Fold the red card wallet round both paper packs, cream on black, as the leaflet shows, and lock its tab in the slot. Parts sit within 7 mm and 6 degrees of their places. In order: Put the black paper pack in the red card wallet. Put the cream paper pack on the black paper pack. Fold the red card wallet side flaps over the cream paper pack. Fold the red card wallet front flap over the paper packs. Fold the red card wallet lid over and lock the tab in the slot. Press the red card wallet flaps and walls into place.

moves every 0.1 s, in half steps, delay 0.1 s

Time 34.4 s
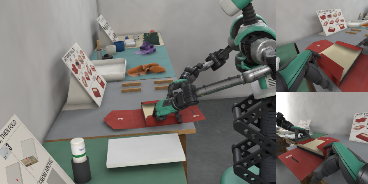C519 R537653657495567426413460471072t515488623i516606623m506544575r490540566l479539559e605636771 L516646598502585552593517469069t515512623i516400625m506456575r490460566l479461560e615584546

R505504483493534499500i499491502
R501502484496536493500i500490503
R496496490498524482500i500489503
R489490495502512469500i499489503
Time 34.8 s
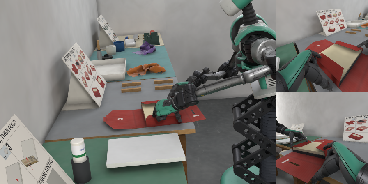C519 R538653654479562425410457490072t515487623i516604624m506544575r490540566l479539559e620652758 L516646598501585552593517469069t515512623i516400625m506456575r490460566l479461560e615584546

R483484495504504462500i498489502
R480484495504502459500i498491502e436480491
R477486495502500458500t502502501i497494501 Li499508501
R474486495504500456500t503503501
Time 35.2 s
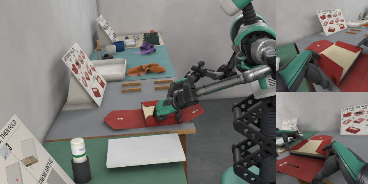C519 R536650654486566426404474495069t513486622i517596626m506544575r490540566l479539559e613651754 L516646598501585552593517469069t515512623i515401625m506456575r490460566l479461560e615584546

R472486495504500456500t504503501
R469488495504500456500t505503501i496501499
R462488494504500456500i496504499 Li499508502
R455488492505500457500t505501501i496507498e427456474
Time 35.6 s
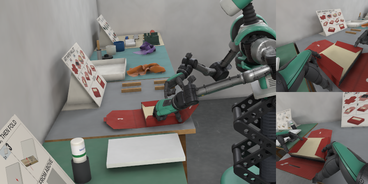C519 R531646653507568427400504494063t513488623i517589627m506544575r490540566l479539559e601646750 L516646598501585552593518469069t515512623i515401625m506456575r490460566l479461560e615584546

R445488494504500462500i496509498e425444480
R438490495504502467500t505501501i497510498e433444477
R433494494504502479500i497510498e447456468
R433500494506502491500i498510497e457464467 Li500507501
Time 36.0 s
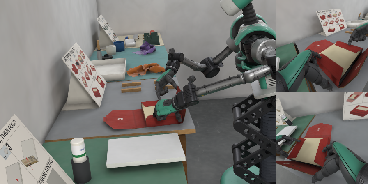C519 R522643652524565428404529494064t515488623i515591627m506544575r490540566l479539559e588637746 L516646598501585552593518469069t515512623i515401626m506456575r490460566l479461560e615584546

R440506492507500507500
R449512495510500521500t502501500i498509497 Li499506501
R462516496512500531500i498508498
R475520498512500534500t500503501i498506499
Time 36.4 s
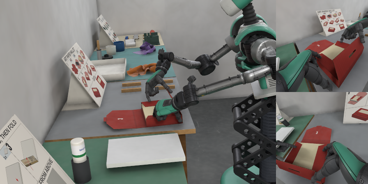C519 R511643651523569431404526494068t517486623i515595625m506544575r490540566l479539559e582632741 L516646598501585552593518469069t515512623i516401626m506456575r490460566l479461560e615584546

R487520499510500532500
R494520500507500527500t497505501i499501500
R497516500505502518500t496504501i499499500
Ri500499500
